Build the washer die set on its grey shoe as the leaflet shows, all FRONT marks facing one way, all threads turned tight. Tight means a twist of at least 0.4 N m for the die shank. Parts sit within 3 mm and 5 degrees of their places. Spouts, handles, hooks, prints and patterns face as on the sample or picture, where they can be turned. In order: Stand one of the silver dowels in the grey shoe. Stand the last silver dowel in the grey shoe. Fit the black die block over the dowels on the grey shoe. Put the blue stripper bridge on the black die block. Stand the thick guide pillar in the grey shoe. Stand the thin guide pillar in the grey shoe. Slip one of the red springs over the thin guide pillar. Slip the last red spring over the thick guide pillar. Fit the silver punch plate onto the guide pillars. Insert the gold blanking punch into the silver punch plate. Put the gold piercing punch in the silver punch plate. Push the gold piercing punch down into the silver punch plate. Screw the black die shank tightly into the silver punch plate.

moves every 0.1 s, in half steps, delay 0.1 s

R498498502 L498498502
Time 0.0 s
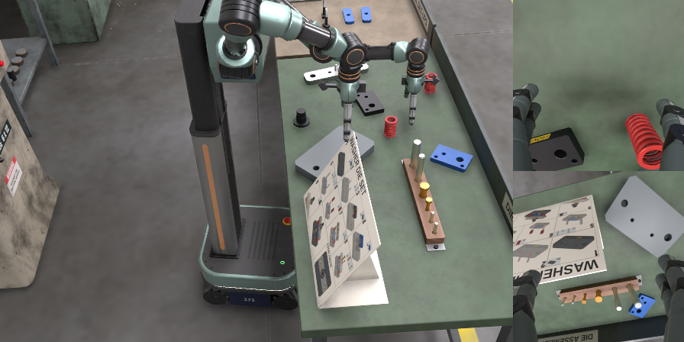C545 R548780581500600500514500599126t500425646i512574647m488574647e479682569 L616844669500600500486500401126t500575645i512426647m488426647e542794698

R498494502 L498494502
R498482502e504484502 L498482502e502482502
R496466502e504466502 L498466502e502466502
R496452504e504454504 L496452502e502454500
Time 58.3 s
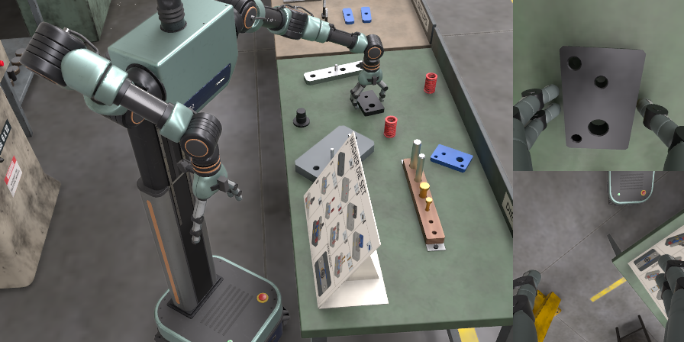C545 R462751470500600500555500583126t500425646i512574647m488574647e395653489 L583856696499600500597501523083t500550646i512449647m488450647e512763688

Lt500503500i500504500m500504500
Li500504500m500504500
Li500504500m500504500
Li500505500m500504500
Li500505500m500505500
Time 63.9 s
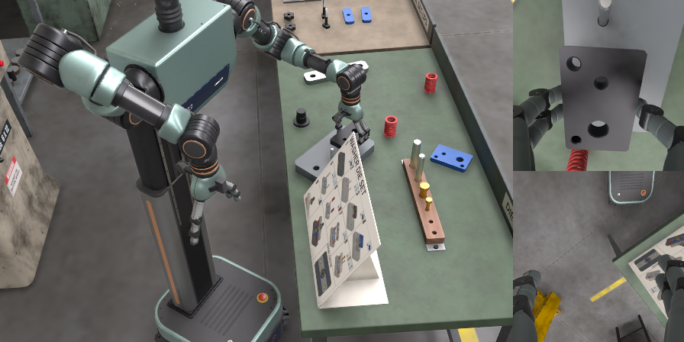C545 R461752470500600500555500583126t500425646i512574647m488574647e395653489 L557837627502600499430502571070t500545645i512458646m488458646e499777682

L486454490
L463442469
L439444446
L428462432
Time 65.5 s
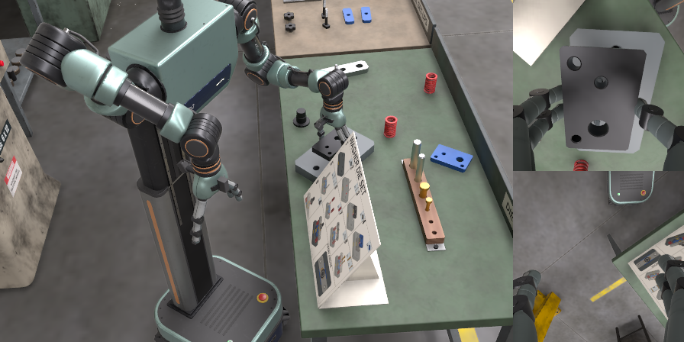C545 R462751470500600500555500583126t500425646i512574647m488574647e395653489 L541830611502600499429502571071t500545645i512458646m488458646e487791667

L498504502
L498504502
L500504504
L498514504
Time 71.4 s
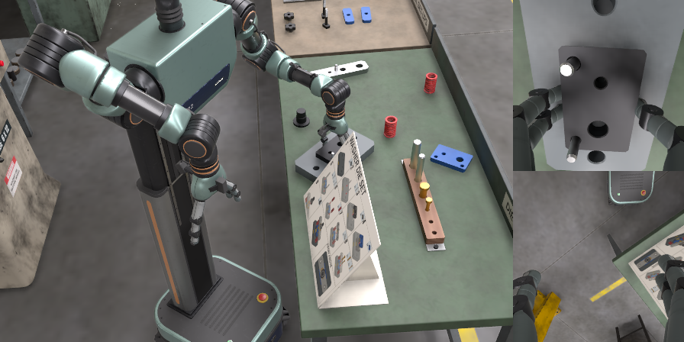C545 R461751470500600500555499583126t500425646i512574647m488574647e395653489 L545848624502600499430502571070t500545644i512457646m488458646e486784678

hold
hold
L498512504t500471495i500524497m500523497
L498500500t500490500i500508500m500508500
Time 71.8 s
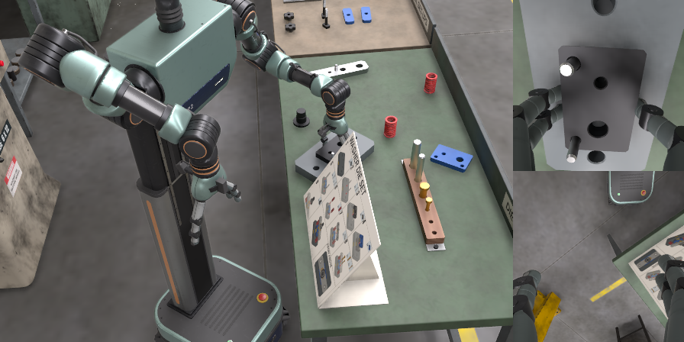C545 R461752469500600501555499583126t500425646i512574647m488574647e395653489 L545848624501600499430502571071t500545644i512457646m488457646e486784678

L498498498t500501500i500499500m500499500
L498496500t500502500i500498500m500498500
L496476500500502500500t500502500i500497500m500497500
L502454502500506498500t500503500i500496500m500496500
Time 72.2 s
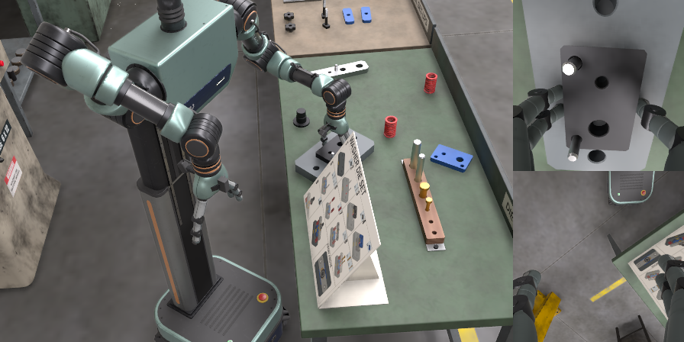C545 R462751470500600500555500583126t500425646i512574647m488574647e395653489 L545847623501600499430501571075t500548645i512456646m488456646e487785678

L536440515500520500500t500506500i500493500m500493500
L573442532500536500500t500505501
L605458545500544500500t500503501
L621474549500546500500t500500501
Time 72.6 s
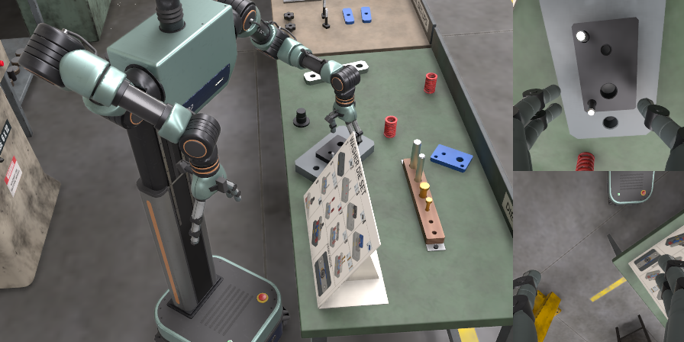C545 R461751470500600500555500583126t500425646i512574647m488574647e395653489 L555836627501600499444501583087t500553645i512450647m488450647e497777684

L627486552500546500500
L625490551500546500500t500499500
L619492549502546500500
L607494545502544498500
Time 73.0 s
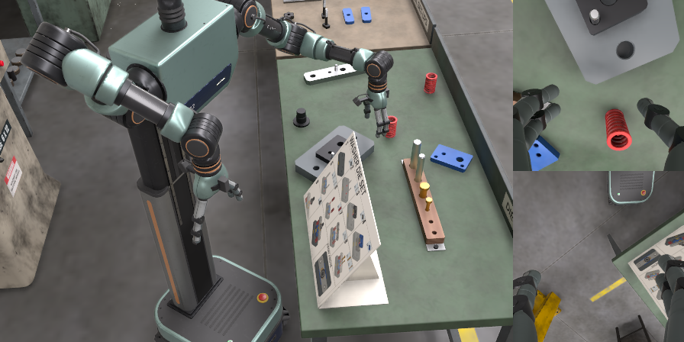C545 R462751470500600500555500583126t500425646i512574647m488574647e395653489 L582834638499600499474501596087t500553646i512449646m488449646e511772680

L579494534502538498500
L549492521500530498500
L522494511500518498500
hold
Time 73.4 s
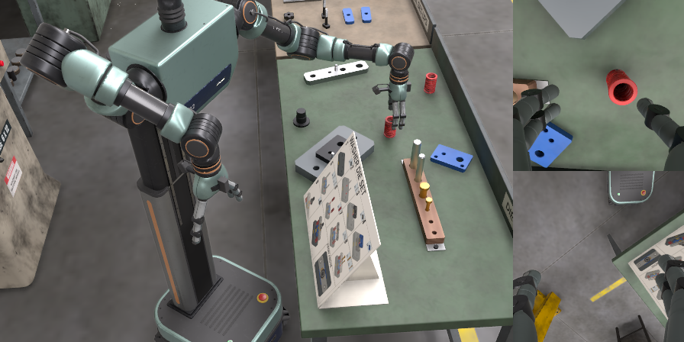C545 R462751470500600500555500583126t500425646i512574647m488574647e395653489 L597832644499600499498501600087t500553646i512449646m488449646e521771670

hold
hold
hold
B498505494
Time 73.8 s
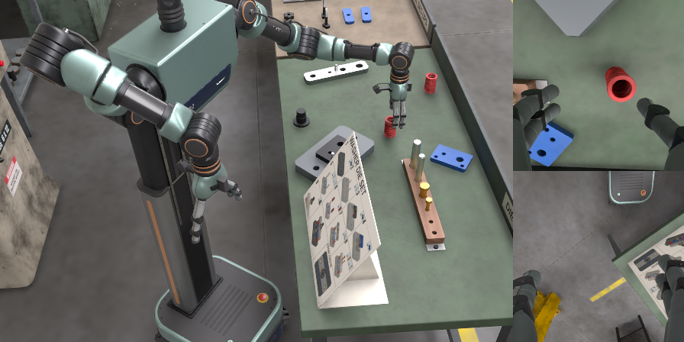C545 R462751470500600500555500583126t500425646i512574647m488574647e395653489 L597832644500600499500501600087t500553646i512449646m488449646e522771669

B494514484
B489525472
L498498510500500500500 B485535462
B482545451
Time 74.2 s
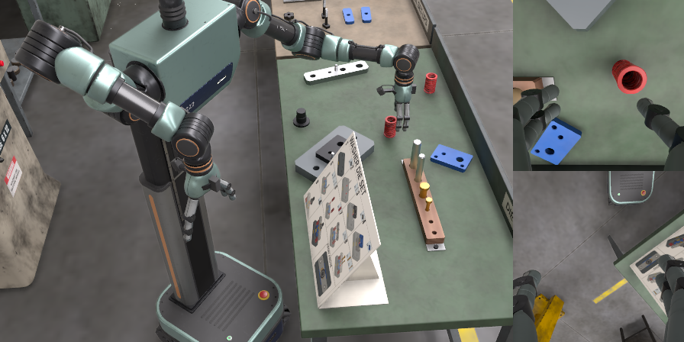C545 R456752473500600501560499580126t500425646i512574647m488574647e391654496 L601832640500600500505500600087t500553646i512449646m488449646e526771671

L501502512 B480552444
B478558437
B476563431
B476565428
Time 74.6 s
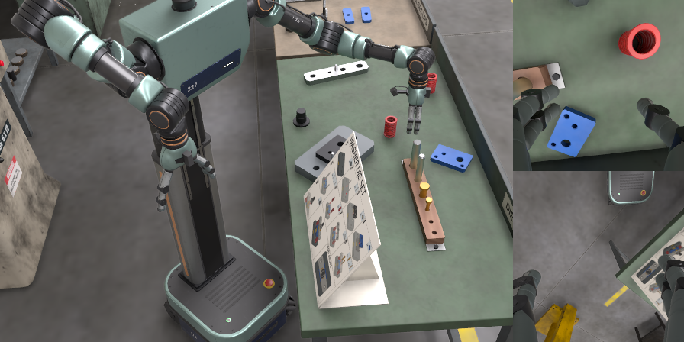C545 R441751495500600500572500569126t500425646i512574647m488574647e382653524 L612832635500600500522500598087t500553646i512449646m488449646e542771675

B476566427
B477564430
B477561433
B479556438
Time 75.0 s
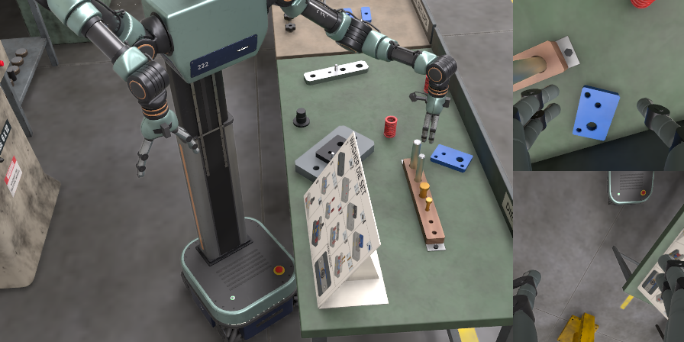C545 R428751522500600500585500553126t500425646i512574647m488574647e376654562 L625832623500600500541500591087t500553646i512449646m488449646e564772677

B481549445
B484542453
B487533463
B491522475
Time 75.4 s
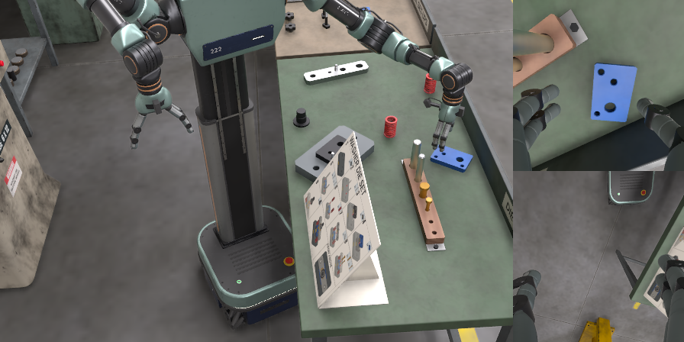C545 R423751543500600500592500539126t500425646i512574647m488574647e377653593 L632833613499600500555501584087t500553646i512449646m488449646e581772675

B495511486
hold
hold
hold
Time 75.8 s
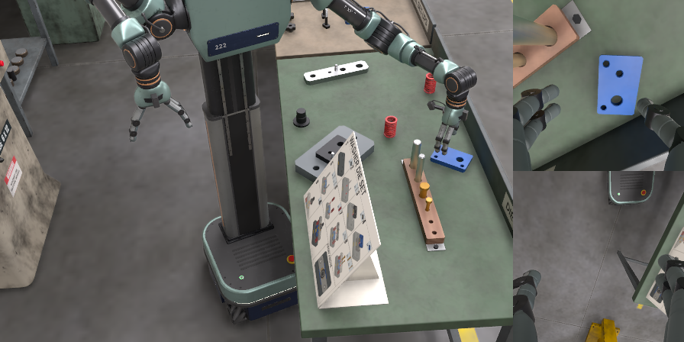C545 R422751547500600500593500536126t500425646i512574647m488574647e378654602 L633833610499600500558500582087t500553646i512449646m488449646e586772673

hold
hold
hold
L501498504
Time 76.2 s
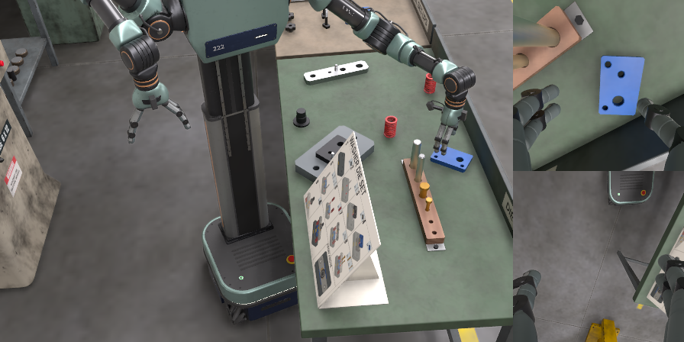C545 R421751547500600500593500536126t500425646i512574647m488574647e378653602 L633832609500600500558500582087t500553646i512449646m488449646e586771674

hold
hold
hold
L508516509
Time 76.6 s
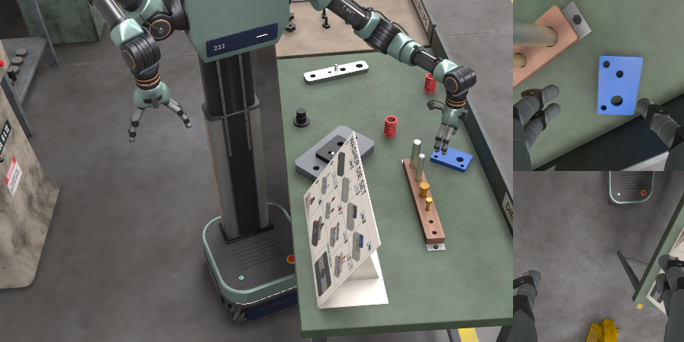C545 R422751547500600500593500536126t500425646i512574647m488574647e378653602 L633832610499600500558500582087t500553646i512449646m488449646e586771674

L522536519500498500500
L535558527
L540570531499498498500
L527566523
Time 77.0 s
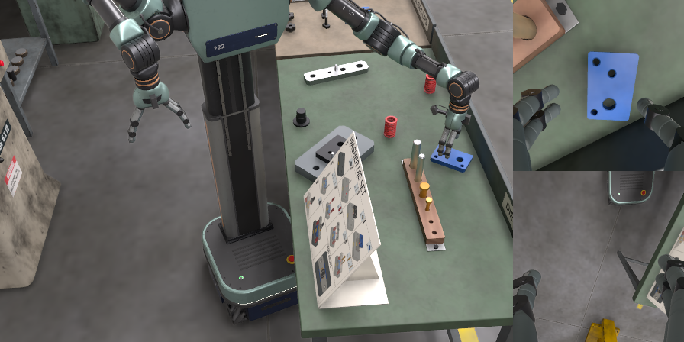C545 R421751547500600500593500536126t500425646i512574647m488574647e378653602 L639841613499600500557501582087t500553646i512449646m488449646e586772672

L510548510
L499522503
hold
hold
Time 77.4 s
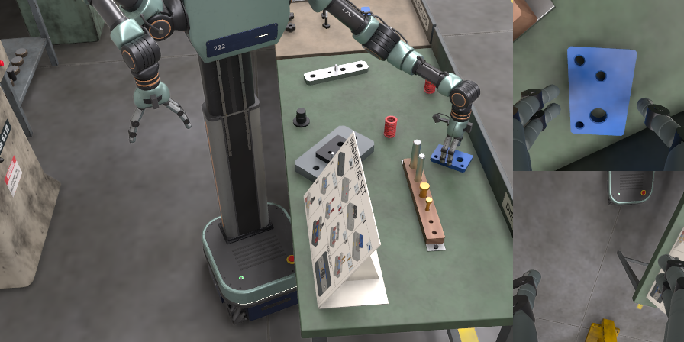C545 R421751547500600500593500536126t500425646i512574647m488574647e378653602 L641851615500600500557500582087t500553646i512449646m488449646e584773668

L498498501
hold
L498498501
L498500501
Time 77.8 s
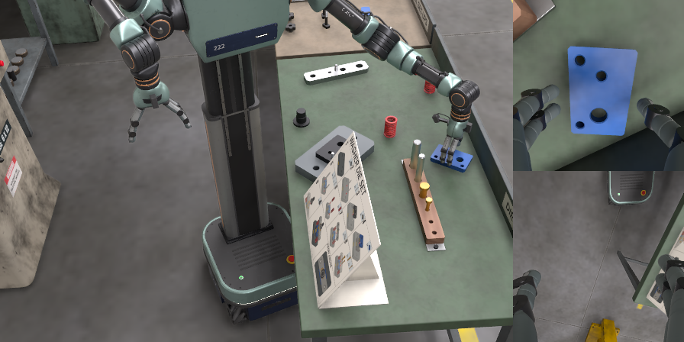C545 R421751547500600500593500536126t500425646i512574647m488574647e378653602 L641851615500600500557500582087t500553646i512449646m488449646e584773668

L499512503502498499500
L501524502
L501526502
L498520501
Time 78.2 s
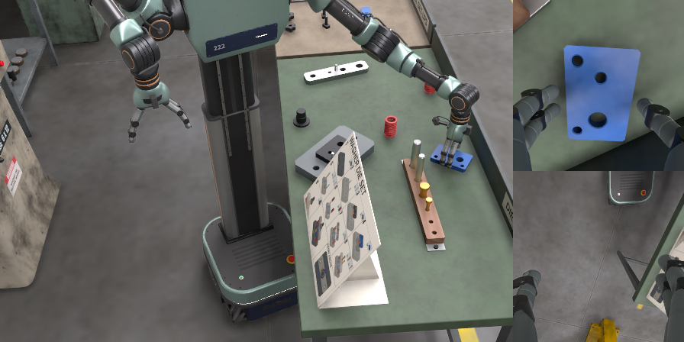C545 R421751547500600500593500536126t500425646i512574647m488574647e378653602 L642853615500600501556500583087t500553646i512449646m488449646e584773666

L498510501
hold
hold
hold
Lt500495500i500505500m500505500
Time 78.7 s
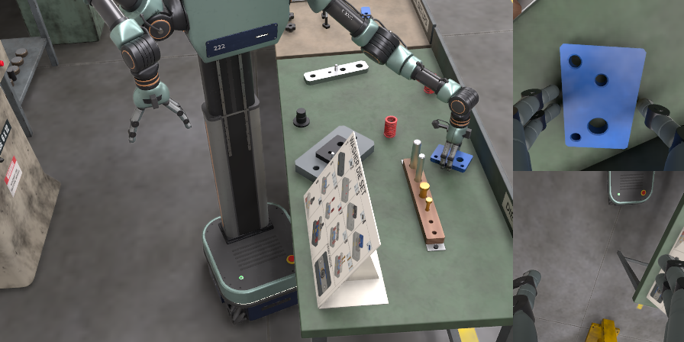C545 R421751547500600500593500536126t500425646i512574647m488574647e378653602 L642856615500600500556500583087t500553646i512449646m488449646e583774663

hold
Li500505500m500505500
Li500505500m500505500
Lt500498500i500505500m500505500
Li500505500m500505500
Lt500497500i500501500m500501500
L498498504t500488500i500510500m500510500
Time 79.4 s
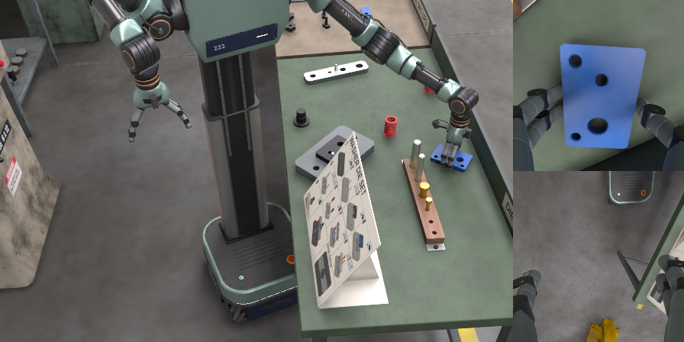C545 R421751547500600500593500536126t500425646i512574647m488574647e378653602 L642856615500600500556499583076t500548646i512455646m488455646e583774663

Lt500474497i500520498m500521498
Lt500463492i500530495m500530495
Lt500464491
Lt500462490i500531494m500531494
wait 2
L497472502500496500500
L491444504500490500500
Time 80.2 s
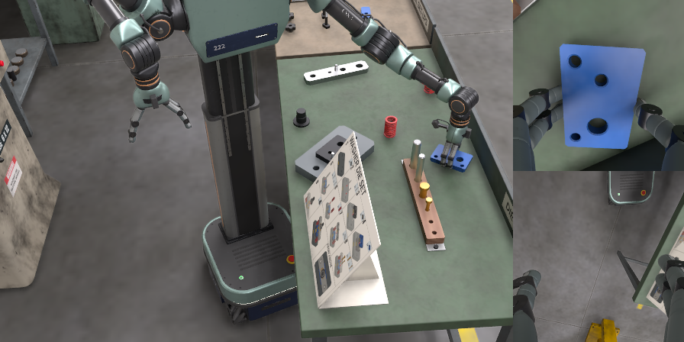C545 R421751547500600500593500536126t500425646i512574647m488574647e378653602 L642856616500600500556500583071t500545645i512457647m488457647e583774664

L478418510499482498500
L456404520499474498500
L431408530500468500500
L411418533500462500500
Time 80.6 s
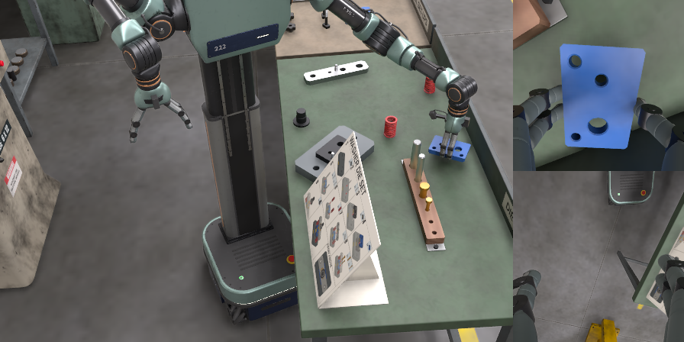C545 R422751547500600500593500536126t500425646i512574647m488574647e378654602 L638844617501600500546499589071t500545645i512457647m488457647e585772677

L395436535501458502500
L384448532499456503500
L379462529499458503500
L374468525499456503500
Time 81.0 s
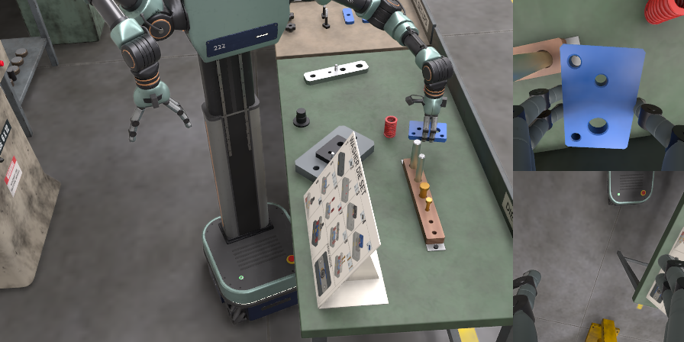C545 R422751547500600500593500536126t500425646i512574647m488574647e378653602 L618831625501600501518499598071t500545645i512457647m488457647e590760698

L373476519501456502500
L369482514501456502500
L372486507498456501500
L381490503498460501500
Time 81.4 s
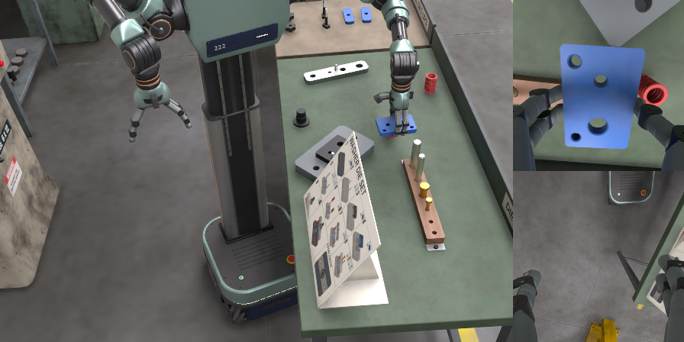C545 R422751547500600500593500536126t500425646i512574647m488574647e378653602 L592827629500600501487499599071t500545645i512457647m488457647e592751706

L388494499501462502500
L403498493501466502500
L410502491500468500500
L416504489500470500500
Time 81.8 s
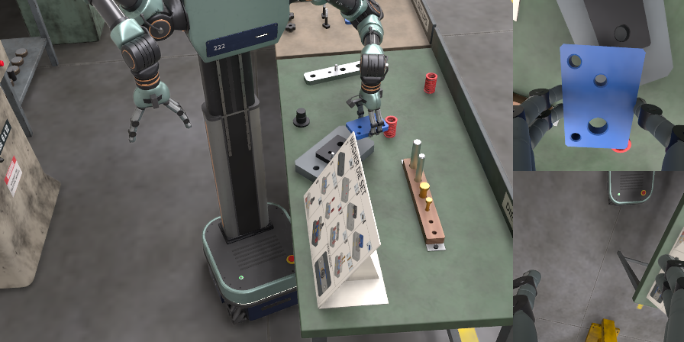C545 R421751547500600500593500536126t500425646i512574647m488574647e378653602 L569827628500600501461499592071t500545645i512457647m488457647e574774707

L422506488500470500500
L421510486498468501500
L429512488500470500500
L446518491500474500500
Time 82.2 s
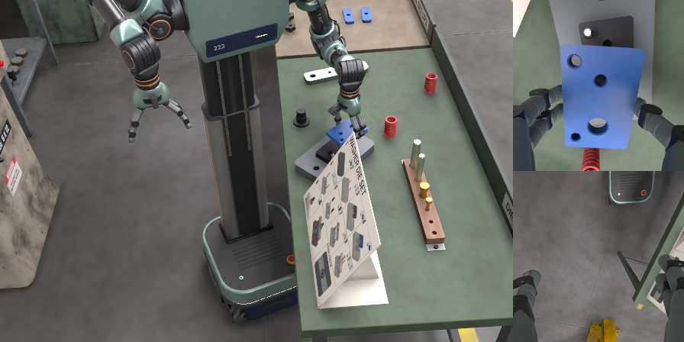C545 R421751547500600500593500536126t500425646i512574647m488574647e378653602 L553829626500600500441500581071t500545645i512457647m488457647e540794700

L467522494500478500500
L487514499500488500500
hold
hold
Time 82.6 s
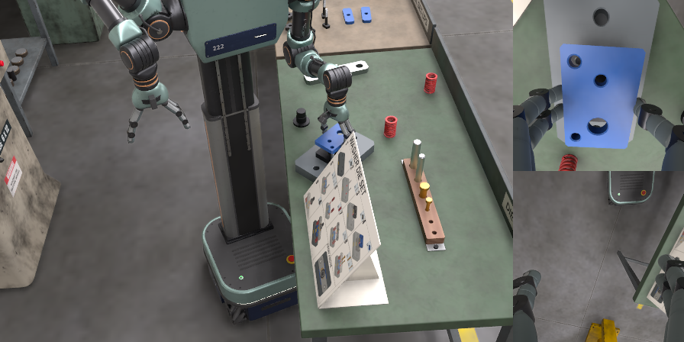C545 R421751547500600500593500536126t500425646i512574647m488574647e378653602 L545834624500600501429499570071t500545645i512457647m488457647e520796696

hold
hold
hold
L499498503
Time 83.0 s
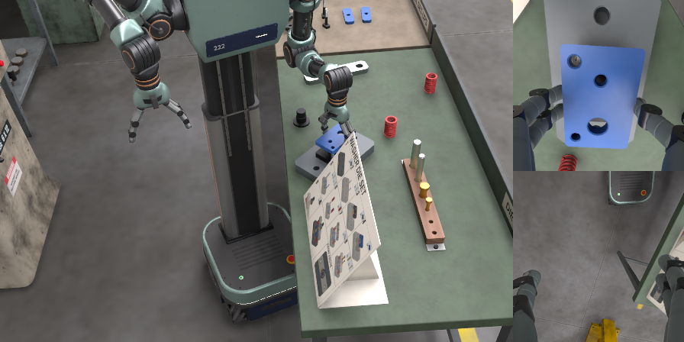C545 R421751547500600500593500536126t500425646i512574647m488574647e378653602 L545834624499600501429499570071t500545645i512457647m488457647e520796696

L501504504497498499500
L502510506
L501514504
L499516503
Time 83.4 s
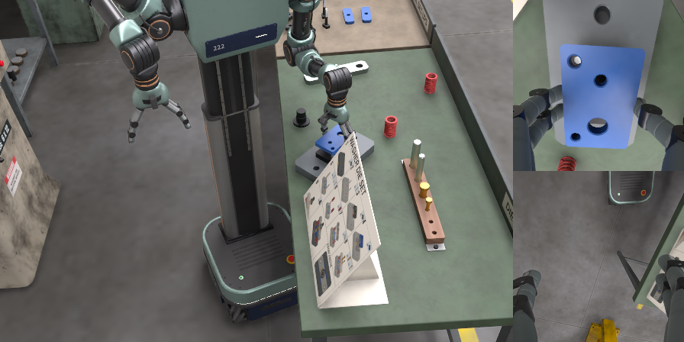C545 R421751547500600500593500536126t500425646i512574647m488574647e378653602 L545836624500600500428500570071t500545645i512457647m488457647e520796697

L499514503
L499506503
hold
hold
